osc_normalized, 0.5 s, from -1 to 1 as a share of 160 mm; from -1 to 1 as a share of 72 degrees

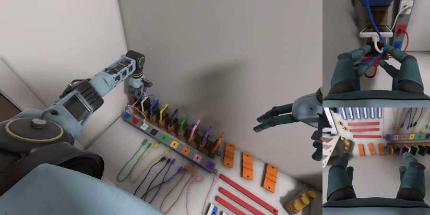R 453 -109 427, 0 0 -100, 0 100 0, 112, tips 19 -66 131, 19 66 131, -19 66 131, -19 -66 131. L 533 487 165, 1 6 -100, -100 0 -1, 27, tips 19 24 131, 19 -19 131, -19 -11 129, -19 12 129. Base. Camera 116 45 773, 52 36 -78, 57 -82 0

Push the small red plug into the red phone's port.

[-0.001, 0.003, 0.000, 0.000, 0.000, 0.000, -1.00, 0.000, 0.000, 0.000, 0.000, 0.000, 0.000, 0.000, 0.000, 0.000, 0.000, 0.000, 0.000, 0.000, 0.002, -0.001, 0.000, 0.000, 0.000, 0.52, 0.000, 0.000, 0.000, 0.000, 0.000, 0.000, 0.000, -0.124, 0.023, 0.000, 0.125, 0.022, 0.000, 0.000, 0.000]
